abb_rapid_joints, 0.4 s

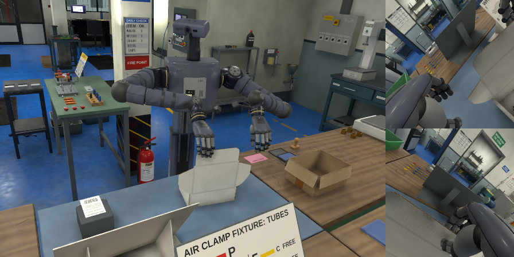R joints 94 32 -98 111 39 -74 85, 586 -53 273, 25 2 -97, 96 9 25, 18, tips 15 31 124, 21 63 125, 4 65 125, -12 63 122, -28 64 109. L joints 54 47 -48 122 43 -89 51, 533 185 262, 7 -1 -100, -99 9 -7, 46, tips 15 -17 125, 21 -77 125, 3 -78 125, -12 -78 121, -28 -80 109. Torso joints 814. Base. Camera 1582 -393 851, -88 24 -41, 23 97 6
T_ROB_R: MoveAbsJ [93.6,31.6,-97.7,111.3,38.8,-73.6,85.2], vmax, fine, tool0;
T_ROB_R: g_MoveTo 18.0;
T_ROB_R: Set_thumb [15.3,30.9,124.2];
T_ROB_R: Set_index [21.1,63.2,125.4];
T_ROB_R: Set_middle [4.2,64.5,125.3];
T_ROB_R: Set_ring [-12.4,62.5,121.7];
T_ROB_R: Set_little [-27.7,64.5,109.1];
T_ROB_L: MoveAbsJ [54.3,47.0,-47.7,121.7,42.6,-89.0,50.8], vmax, fine, tool0;
T_ROB_L: g_MoveTo 45.6;
T_ROB_L: Set_thumb [15.1,-16.9,124.6];
T_ROB_L: Set_index [20.7,-77.4,125.2];
T_ROB_L: Set_middle [3.5,-77.5,125.3];
T_ROB_L: Set_ring [-12.5,-78.2,121.2];
T_ROB_L: Set_little [-27.5,-79.9,109.3];
Set_torso [813.8];
Set_base [0.0,0.0,0.0];

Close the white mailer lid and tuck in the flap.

T_ROB_R: MoveAbsJ [93.6,31.5,-98.5,111.2,38.3,-73.2,85.8], vmax, fine, tool0;
T_ROB_R: g_MoveTo 10.9;
T_ROB_R: Set_thumb [15.4,35.7,123.3];
T_ROB_R: Set_index [21.2,59.7,124.9];
T_ROB_R: Set_middle [4.2,62.4,125.2];
T_ROB_R: Set_ring [-12.4,59.6,121.7];
T_ROB_R: Set_little [-27.4,61.3,109.1];
T_ROB_L: g_MoveTo 46.0;
T_ROB_L: Set_thumb [15.3,-16.5,124.6];
T_ROB_L: Set_index [20.6,-77.1,125.3];
T_ROB_L: Set_middle [3.4,-77.7,125.4];
T_ROB_L: Set_ring [-12.5,-78.0,121.2];
T_ROB_L: Set_little [-27.4,-79.6,109.2];
Set_base [-0.1,0.0,0.0];
